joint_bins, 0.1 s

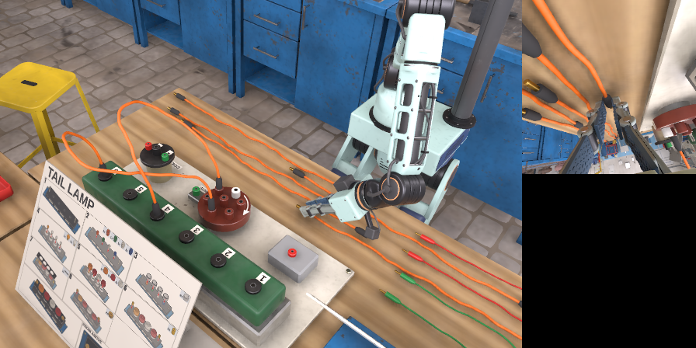R joints -22 34 6 113 -47 67 -29, 427 6 30, 0 -71 -71, 100 0 0, 14. Torso joints 302. Base. Camera 1143 438 905, -57 -47 -68, -65 76 2

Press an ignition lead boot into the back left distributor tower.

128 128 128 128 128 128 128 0 128 128 128 128
